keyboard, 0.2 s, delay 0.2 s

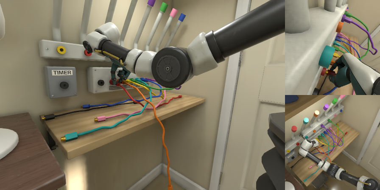R -123 76 662, -30 93 19, 74 11 67, 3, tips 10 34 123, 16 58 125, 7 45 63, -11 43 56, -22 42 51. Base. Camera 979, 1 20 98, 100 -3 0

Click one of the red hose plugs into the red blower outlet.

> a2 e1 x3 thumb 1 -2 1 index 0 1 2
